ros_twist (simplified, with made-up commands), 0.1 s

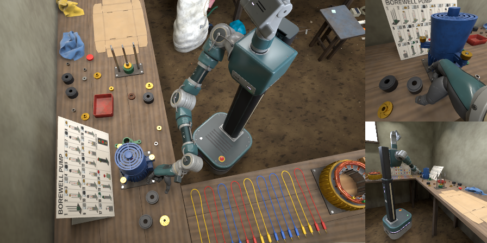R 663 67 884, 56 22 -80, 37 -93 0, 53, tips 15 0 124, 15 93 126, 6 44 74, -10 40 66, -21 39 59. Base. Camera 751 286 2036, -31 -30 -90, -74 68 3

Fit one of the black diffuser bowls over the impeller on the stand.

twist: {linear: {x: 0.000, y: 0.000, z: 0.000}, angular: {x: 0.00, y: 0.00, z: 0.00}}
gripper: {position: 0.053}
thumb: {thumb_x: 0.000, thumb_y: 0.000, thumb_z: 0.000}
index: {index_x: 0.000, index_y: 0.000, index_z: 0.000}
middle: {middle_x: 0.000, middle_y: 0.000, middle_z: 0.000}
ring: {ring_x: 0.000, ring_y: 0.000, ring_z: 0.000}
little: {little_x: 0.000, little_y: 0.000, little_z: 0.000}
cmd_vel: {linear: {x: 0.000, y: 0.000}, angular: {z: 0.00}}
